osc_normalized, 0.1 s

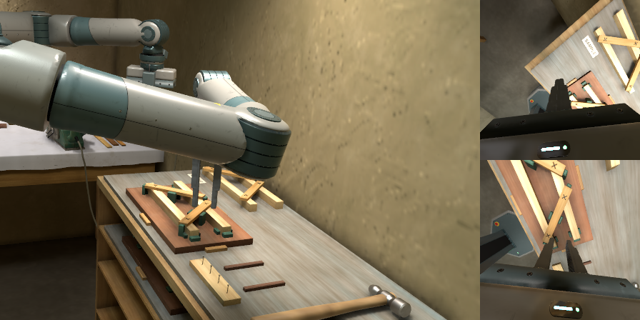R 572 -47 107, 1 0 -100, 84 -55 1, 31. L 604 360 175, 0 0 -100, 83 -56 0, 0. Base. Camera -34 -1132 582, 51 81 -29, 85 -51 9

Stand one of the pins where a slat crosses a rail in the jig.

[-0.058, -0.120, 0.019, 0.003, -0.002, 0.115, 0.52, 0.000, 0.000, 0.000, 0.000, 0.000, 0.000, 1.00, 0.000, 0.000, 0.000]
